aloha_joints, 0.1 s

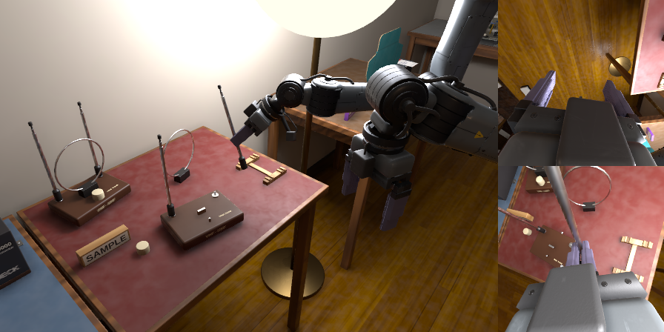R joints 3 -1 19 95 21 -54 2, 528 -478 194, 55 -39 -74, -66 -75 -9, 8. L joints 24 -9 -41 89 22 -114 20, 462 -37 280, 0 0 -100, 0 -100 0, 94. Torso joints 772. Base. Camera 861 321 698, -35 -75 -56, -91 42 0
[0.412, -0.152, -0.709, 1.548, 0.393, -1.987, 0.346, 1.00, 0.047, -0.010, 0.334, 1.652, 0.363, -0.942, 0.041, 0.08, 0.772, 0.000, 0.000, 0.000]

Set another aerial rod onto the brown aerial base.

[0.412, -0.152, -0.708, 1.548, 0.392, -1.988, 0.346, 1.00, 0.053, -0.008, 0.319, 1.626, 0.356, -0.886, 0.042, 0.00, 0.772, 0.000, 0.000, 0.000]
